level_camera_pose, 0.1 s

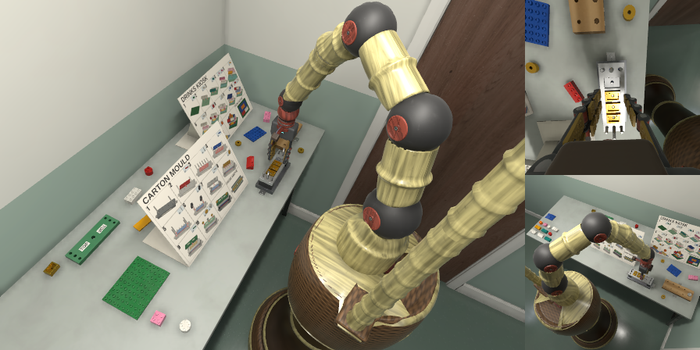R 164 886 878, 0 100 0, 90 0 -44, 47. Base. Camera 993, 8 75 65, 99 -11 0
R541722469500600500590500456047 B500500500

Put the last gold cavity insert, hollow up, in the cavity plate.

R541715469500600500590500456047
